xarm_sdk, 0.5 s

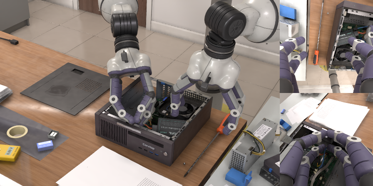R 1035 249 96, 53 57 -63, 61 -77 -19, 0, tips 29 -9 235, 29 10 236, -29 13 236, -29 -13 237. L 912 428 128, -3 -10 -99, 24 -97 9, 146, tips 30 86 235, 29 -86 234, -29 -86 235, -29 86 234. Camera 1924 924 930, -67 -50 -55, -61 79 2
right.set_servo_cartesian([1034.6, 248.6, 96.0, -163.6, -48.8, 25.8])
right.set_gripper_position(0)
right.move_thumb(29.5, -9.1, 235.3)
right.move_index(29.5, 10.1, 235.9)
right.move_middle(-29.5, 13.1, 236.4)
right.move_ring(-29.5, -13.0, 236.8)
left.set_servo_cartesian([912.3, 428.4, 127.9, 174.9, 3.1, 13.5])
left.set_gripper_position(614)
left.move_thumb(29.8, 85.9, 234.7)
left.move_index(29.5, -85.5, 234.3)
left.move_middle(-29.5, -85.6, 234.7)
left.move_ring(-29.5, 85.6, 234.4)

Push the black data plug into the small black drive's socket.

right.set_servo_cartesian([1029.8, 252.1, 91.0, -174.6, -50.5, 34.2])
right.move_thumb(29.5, 8.3, 227.5)
right.move_index(29.5, -15.8, 222.9)
right.move_middle(-29.5, -14.6, 223.5)
right.move_ring(-29.5, 16.0, 222.8)
left.set_servo_cartesian([912.5, 428.1, 127.8, 174.9, 3.1, 13.5])
left.set_gripper_position(615)
left.move_thumb(29.8, 86.1, 234.7)
left.move_index(29.5, -85.6, 234.7)
left.move_middle(-29.5, -86.0, 234.7)
left.move_ring(-29.5, 85.9, 234.7)
